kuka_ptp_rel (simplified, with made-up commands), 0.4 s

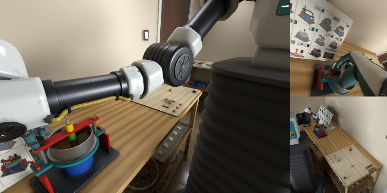R joints 46 0 46 -36 -100 99, 565 -338 181, 0 0 -100, -23 -97 0, 21, tips 15 27 125, 24 63 126, 6 64 125, -10 43 56, -22 42 51. Torso joints 455. Base. Camera 535 42 425, -59 -69 -41, -76 65 2

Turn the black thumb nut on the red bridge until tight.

PTP_REL {A1 3.96, A2 0.15, A3 -7.38, A4 1.58, A5 -1.60, A6 8.34}
GRIP(8.2)
SET_thumb({thumb_x -4.2, thumb_y -16.0, thumb_z 4.7})
SET_index({index_x 1.6, index_y 7.4, index_z 2.5})
SET_middle({middle_x 0.5, middle_y 6.9, middle_z 3.7})
